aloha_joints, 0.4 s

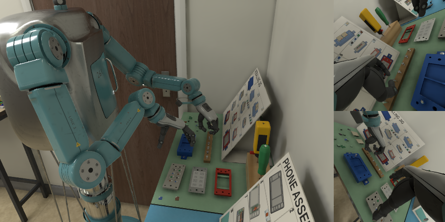R joints 13 20 -49 124 -6 -89 48, 357 -81 118, 0 0 -100, 100 8 0, 96, tips 15 -12 123, 21 106 124, 4 106 125. L joints 34 17 -43 75 42 -53 -14, 511 81 50, 0 -1 -100, -71 71 -1, 7, tips 18 -31 106, 18 -62 108, 7 -44 74. Torso joints 459. Base. Camera 328 -820 624, 1 89 -45, 100 -4 -6
[0.595, 0.294, -0.756, 1.300, 0.727, -0.923, -0.250, 0.07, 0.018, -0.031, 0.106, 0.018, -0.062, 0.108, 0.007, -0.044, 0.074, 0.223, 0.358, -0.860, 2.158, -0.102, -1.558, 0.834, 1.00, 0.015, -0.012, 0.123, 0.021, 0.106, 0.124, 0.004, 0.106, 0.125, 0.459, 0.000, 0.000, 0.000]

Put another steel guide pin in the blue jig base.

[0.618, 0.261, -0.765, 1.213, 0.734, -0.890, -0.284, 0.07, 0.018, -0.031, 0.107, 0.018, -0.062, 0.108, 0.007, -0.044, 0.073, 0.223, 0.358, -0.859, 2.158, -0.100, -1.557, 0.834, 1.00, 0.015, -0.012, 0.123, 0.021, 0.106, 0.124, 0.004, 0.106, 0.125, 0.459, 0.000, 0.000, 0.000]
